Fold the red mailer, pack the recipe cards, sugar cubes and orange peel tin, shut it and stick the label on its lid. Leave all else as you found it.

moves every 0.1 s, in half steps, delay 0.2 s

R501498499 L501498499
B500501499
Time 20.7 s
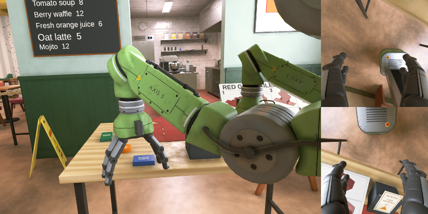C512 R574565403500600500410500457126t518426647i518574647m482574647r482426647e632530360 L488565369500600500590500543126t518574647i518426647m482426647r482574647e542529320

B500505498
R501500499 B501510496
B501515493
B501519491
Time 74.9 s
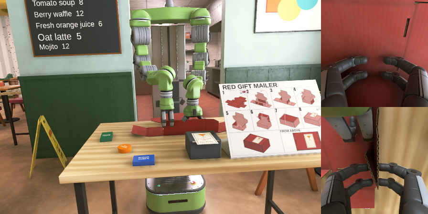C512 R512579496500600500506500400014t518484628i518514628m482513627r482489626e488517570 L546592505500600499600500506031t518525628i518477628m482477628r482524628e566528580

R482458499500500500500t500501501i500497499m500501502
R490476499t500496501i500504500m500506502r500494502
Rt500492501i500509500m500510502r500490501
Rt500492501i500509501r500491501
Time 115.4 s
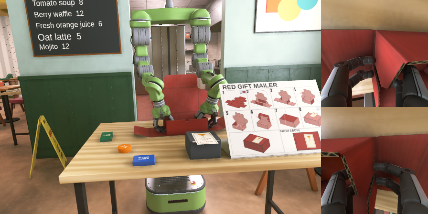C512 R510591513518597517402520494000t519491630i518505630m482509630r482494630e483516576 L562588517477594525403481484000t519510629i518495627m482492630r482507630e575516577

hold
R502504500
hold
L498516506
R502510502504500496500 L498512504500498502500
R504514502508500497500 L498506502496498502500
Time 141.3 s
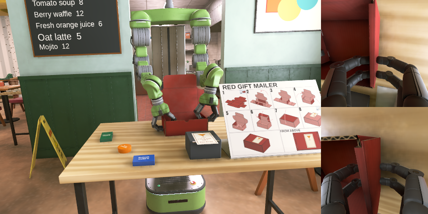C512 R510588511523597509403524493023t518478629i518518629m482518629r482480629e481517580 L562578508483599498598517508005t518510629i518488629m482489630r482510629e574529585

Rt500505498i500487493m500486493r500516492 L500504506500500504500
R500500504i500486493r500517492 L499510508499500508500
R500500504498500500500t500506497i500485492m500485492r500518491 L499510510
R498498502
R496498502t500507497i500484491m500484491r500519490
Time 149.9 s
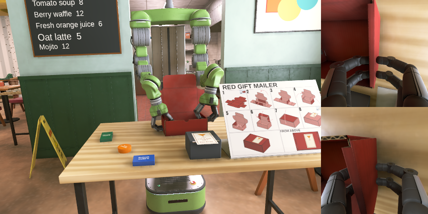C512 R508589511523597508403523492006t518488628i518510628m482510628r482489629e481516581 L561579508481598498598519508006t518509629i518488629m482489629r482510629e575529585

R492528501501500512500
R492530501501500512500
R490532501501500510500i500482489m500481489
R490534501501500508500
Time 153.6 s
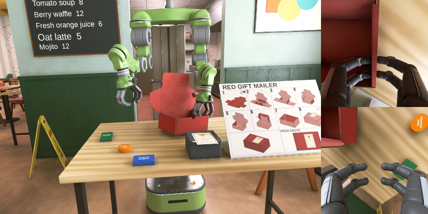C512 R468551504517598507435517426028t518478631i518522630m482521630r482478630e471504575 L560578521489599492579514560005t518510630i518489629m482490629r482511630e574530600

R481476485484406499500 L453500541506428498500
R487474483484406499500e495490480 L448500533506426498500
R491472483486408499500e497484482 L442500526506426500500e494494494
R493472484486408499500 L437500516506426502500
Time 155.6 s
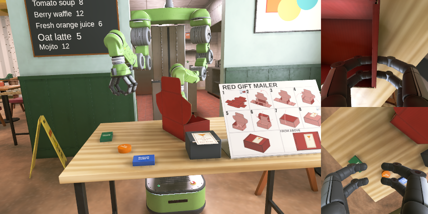C512 R462538494510599504587494450028t518478631i518522630m482521630r482479630e469499564 L530578532500600498455502589005t518510631i518490629m482490629r482511630e569523600

R521480487490420501500 L446498470502438502500
R527482488490406501500e513488489 L439498458504426502500t500488492i500515492m500522485e474490464
R531488490492404501500 L445498452502426502500
R532488494492404501500e514494495 L451496447502430502500e474490464
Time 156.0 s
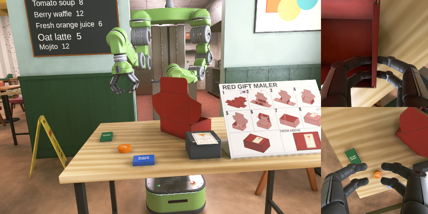C512 R465535493508600503599493487028t518478631i518522630m482521630r482478630e470498563 L523578528500600498430501572005t518510631i518490629m482490629r482511630e565522595

R534492496492406503500e516496497 L459496445502434502500
R536494498494406504500e516500497 L470498444502438502500
R538494498494406502500e516502495 L478496444500442502500e471460446
R538496498496406502500e516504493 L487498451500450502500
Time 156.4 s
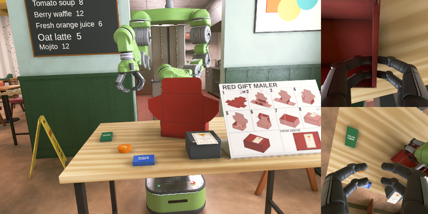C512 R472534491504600502582496557028t518478631i518522630m482521630r482478630e474496563 L512578516500600500404500527004t518510631i518490629m482490629r482511630e556518582

R536496498496404504500e516502495 L491498457498458502500
R536498498496404504500e516504497 L497500478498476500500
R534494498496412504500e514500497
R522496501498446502500
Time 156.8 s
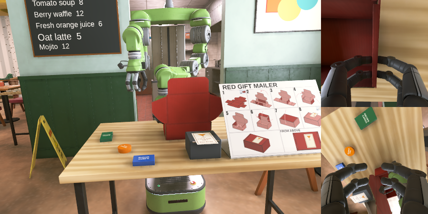C512 R480533490501600501524499597028t518478631i518522630m482521630r482478630e477497562 L509578505499600500400499492004t518510631i518490629m482490629r482511630e551512571

L502498502500500502500
R502500504500498500500
Lt500488491i500514492m500521485r500478484
hold
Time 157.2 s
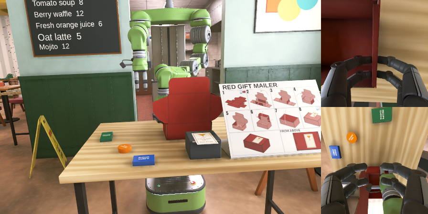C512 R483533489500600500491500600028t518478631i518522630m482521630r482478630e479497562 L509578505499600500400499491004t518510631i518490629m482490629r482511630e550512571

L502502502
L502504502t500491493i500511494m500516489r500483488
Lt500497498i500504499m500506497r500494497
Lt500501500i500500501m500500501r500501500
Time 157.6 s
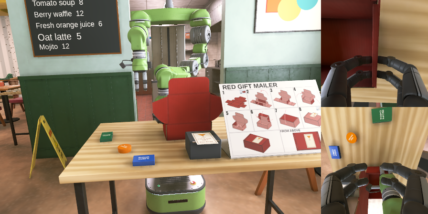C512 R483533489500600500491500600028t518478631i518522630m482521630r482478630e479497562 L509578505499600500400499491005t518510631i518490629m482490629r482511630e550512571

Lt500501500i500499500m500499500
Lt500502500i500498500m500498500r500502500
Lt500502500i500497500m500497500r500502500
Lt500506500i500494500m500494500r500505500
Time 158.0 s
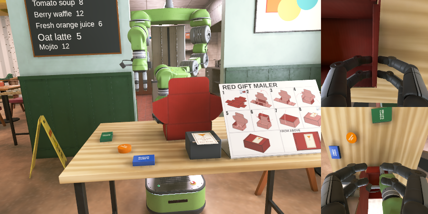C512 R483533489500600500491500600028t518478631i518522630m482521630r482478630e479497562 L509578505499600500400499491007t518512631i518489629m482489630r482512630e550512571

L502500502t500507500i500493501m500493501r500507500
Lt500505500i500495501r500505500
hold
hold
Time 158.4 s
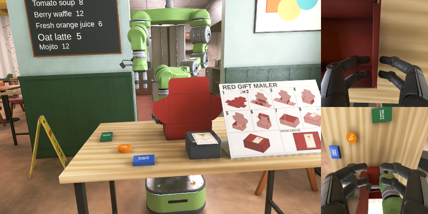C512 R483533489500600500491500600028t518478631i518522630m482521630r482478630e479497562 L509579505499600500400499491020t518519631i518483630m482483630r482518630e550512571

R502498502
L502492502
L502456502
L506424504500506500500
L524436508498538502500
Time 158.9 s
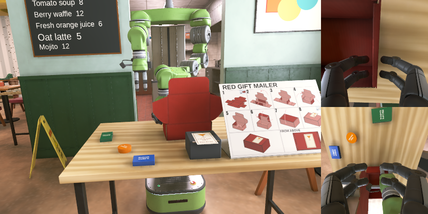C512 R483533489500600500491500600028t518478631i518522630m482521630r482478630e479497562 L509578505499600500400499491022t518520631i518481630m482481631r482519630e550512571

L543468511498572502500
L553482511500588500500
L553484509500592500500
L554486509498592502500
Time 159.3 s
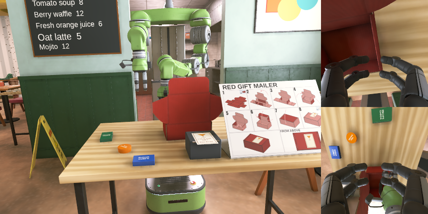C512 R483533489500600500491500600028t518478631i518522630m482521630r482478630e479497562 L512567506498600499401498511022t518520631i518481630m482481631r482519630e554509574

L553486509498592502500
L553488511498592500500
R508500501 L553492509496592500500
R541504483e515490481 L555496510496592500500
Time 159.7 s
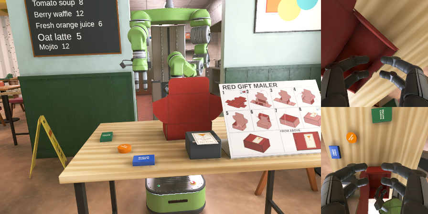C512 R483533489500600500491500600028t518478631i518522630m482521630r482478630e479497562 L525563508496600499438498578022t518520631i518481630m482481631r482519630e560513578

R577510463 L556498508496590500500
R591514456 L556504506496590502500
R585512459 L556508506496592502500
R552506477 L554510505496592500500
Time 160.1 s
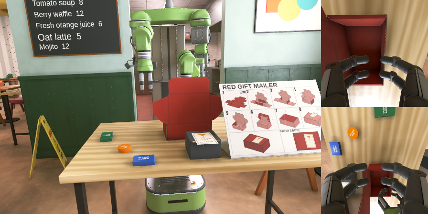C512 R492534485500600500491500600028t518478631i518522630m482521630r482478630e483495558 L537562510495600499503502600022t518520631i518481630m482481631r482519630e565517582

R516500495 L552512505496592500500
L552514505494590500500
L550514505492590499500
L552516505492592499500
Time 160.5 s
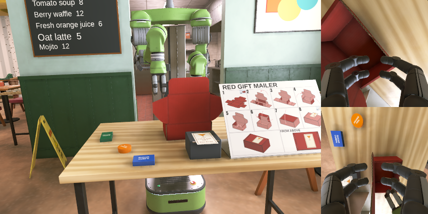C512 R503536479500600500491500600028t518478631i518522630m482521630r482478630e488495552 L549564510493600499566505575022t518520631i518481630m482481631r482519630e569521584

L548518503494586500500t500496499i500502500m500503500r500497500
L530532502496552500500i500503499m500503499r500497499
L510544501t500494498i500507497m500508497r500493497
L500540502500502498500t500496500i500504500m500504500r500496500
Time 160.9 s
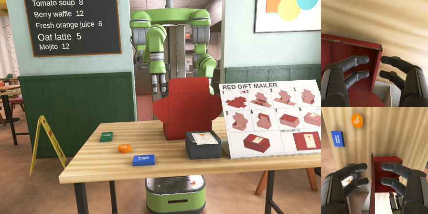C512 R503536479500600500491500600028t518478631i518522630m482521630r482478630e488495552 L560568511492600499598508517021t518519631i518482630m482481631r482519630e573526586

L498528502i500503501m500504501r500496501
L500514502t500498501i500497502m500497502r500497502
Lt500497501r500496501
Lt500497500r500495500
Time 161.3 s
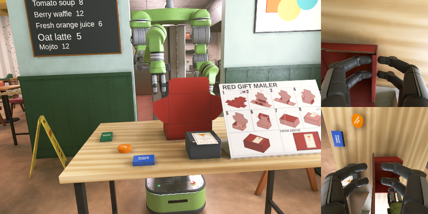C512 R503536479500600500491500600028t518478631i518522630m482521630r482478630e488495552 L562577511492600500599508508010t518513630i518487630m482487630r482513630e573530587

R500504502 L500500502t500496500r500495500
R500530502 L498504502t500496500r500495500
R500556502 L498508502t500496500r500500499
R500560506 L498510502t500499500r500501500
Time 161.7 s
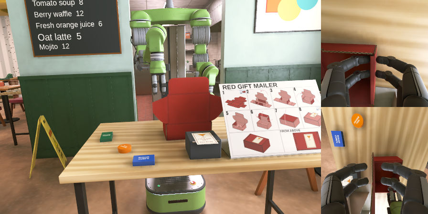C512 R503537479500600500491500600028t518478631i518522630m482521630r482478630e488495552 L562577511492600499599508509010t518510630i518484631m482484631r482509631e573530587

R499548510500504500500m500501501 L498510502t500497497i500509496m500510495r500492495
R501528522500524500500 L500506502t500492493i500517490m500518489r500483489
R504508534498546500500t500499499i500501500m500501500r500499500 Lt500488491i500522486m500522486r500479485
R510498537498564500500t500499500 Lt500489492i500520488m500521487
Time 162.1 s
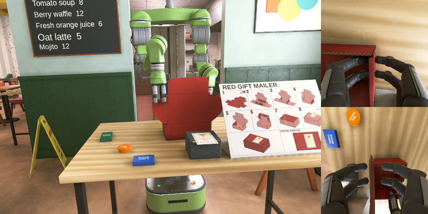C512 R503548480500600500492500600028t518478631i518522630m482521630r482478630e487502554 L561579511492600499599508509007t518507630i518484630m482484630r482507630e573531587

R514498533500578500500m500501500r500498501 Lr500480486
R520500529502586500500
R526500526502590498500t500500499i500501500m500501500 L500502502
R531500522500590498500t500501499m500501500r500499500
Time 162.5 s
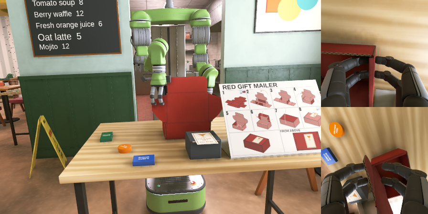C512 R505549487500600499537501593030t518476631i518523630m482522631r482478630e487503561 L561579511493600499599507508005t518507629i518486629m482485630r482506629e573531587

R533500516500590500500t500501499i500501500m500501500
R537502510502590500500m500501500
R538504508502586500500i500502500m500502500r500499500e514488495
R525504518502554500500
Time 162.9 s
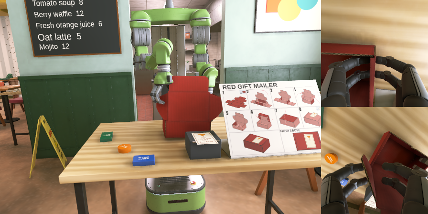C512 R511549491500600499588500548033t518475630i518523630m482523631r482476631e489499565 L562579511493600499599507508005t518507629i518486629m482486630r482507630e573531587

R512504527t500499500i500502500m500502500r500498500
R514504533498502500500
R524504532496500500500t500499500i500502500m500502500r500498500
R535508518494500500500
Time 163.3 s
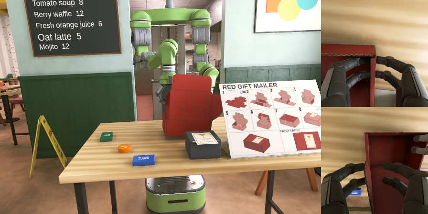C512 R517550494500600500600500509035t518474630i518525630m482525631r482475631e490498567 L562579511492600499599508509005t518507629i518486629m482486629r482507630e573531587

R544512503494500500500t500499500r500500499
R545510487494500500500 Li500518489m500520488r500479484
R544508475492498499500r500502499
R536506466r500503499
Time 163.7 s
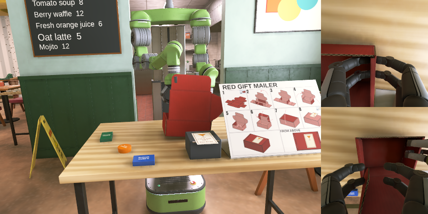C512 R524552498500600496600500508038t518473630i518527631m482527631r482471631e492500570 L562579511492600499599508509005t518507629i518486629m482486630r482507630e573531587

R527506462496500500500
R515506459r500504499
R506504466
R498498506r500503500
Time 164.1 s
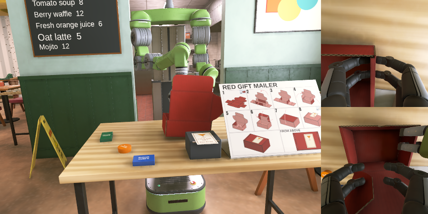C512 R532554491500600492600501509039t518472630i518527631m482527631r482471630e497499564 L562579511492600499599508509005t518507629i518486629m482486630r482507630e573531587

R489494545
R476488563502500498500r500502500
R462480560506500500500 Lt500491494i500515492m500515492r500483488
R447464551510500501500r500501500 L500498502t500497498i500505498m500506498r500494497
